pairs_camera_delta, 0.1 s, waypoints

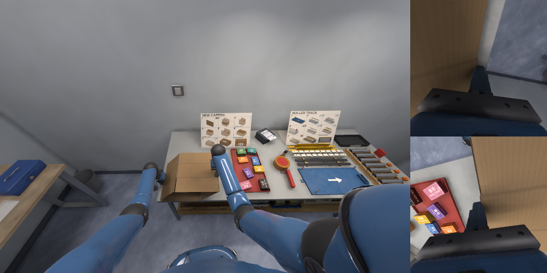R 91 230 870, 10 69 71, -99 8 7, 0. L -303 325 966, 6 63 78, -100 5 4, 0. Base. Camera 933, 0 -70 -72

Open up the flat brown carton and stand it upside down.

R: position x=-73 y=-18 z=-19 rotation rx=+0.0 ry=+4.0 rz=-4.0 grip=+1 | L: position x=+2 y=+2 z=-1 rotation rx=+4.5 ry=+9.6 rz=-10.6 | base forward=+1 left=+0 turn_left=+0.0
